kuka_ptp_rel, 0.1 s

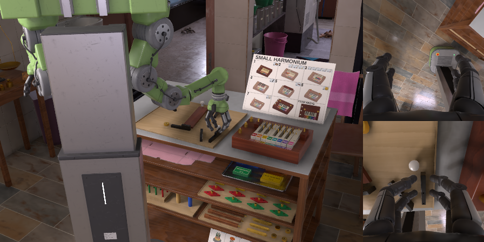R joints 48 -28 63 61 140 118 -143, 317 -458 828, -1 0 -100, -56 -83 0, 25, tips 19 -20 147, 18 21 147, -18 20 147, -18 -22 146. L joints 26 -35 92 60 70 -160 135, 398 349 1011, 0 0 -100, 0 -100 0, 126, tips 18 74 147, 18 -74 147, -18 -74 147, -18 74 147. Torso joints 769. Base. Camera -1350 -281 1715, 89 0 -45, -2 -100 -4

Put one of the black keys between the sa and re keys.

R: PTP_REL {A1 0.07, A2 -0.08, A3 -0.58, A4 0.30, A5 0.58, A6 -0.97, A7 0.79}
R: GRIP(12.5)
R: SET_thumb({thumb_x 0.0, thumb_y -2.4, thumb_z 0.0})
R: SET_index({index_x 0.0, index_y 2.4, index_z 0.1})
R: SET_middle({middle_x 0.0, middle_y 2.6, middle_z 0.1})
L: PTP_REL {A1 0.04, A2 -0.06, A3 0.02, A4 0.06, A5 0.02, A6 -0.01, A7 -0.03}
